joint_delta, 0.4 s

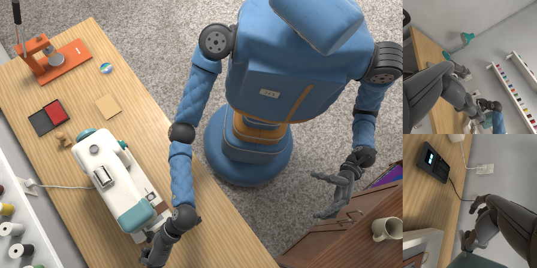R joints 55 15 -21 72 -13 -79 -11, 704 -375 162, 4 -69 -72, 99 9 -4, 27, tips 16 17 107, 27 77 109, 6 44 75, -13 40 67. L joints 2 20 -7 134 52 -33 76, 467 114 293, 26 -95 17, -97 -25 7, 96, tips 17 13 122, 29 -106 124, 6 -107 125, -18 -107 121. Torso joints 326. Camera 645 -211 1180, -33 -5 -94, -15 99 0

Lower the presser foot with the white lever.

R505492500543499453493522t503480515i500511516m500500500r500500500 L499500501501500500501500
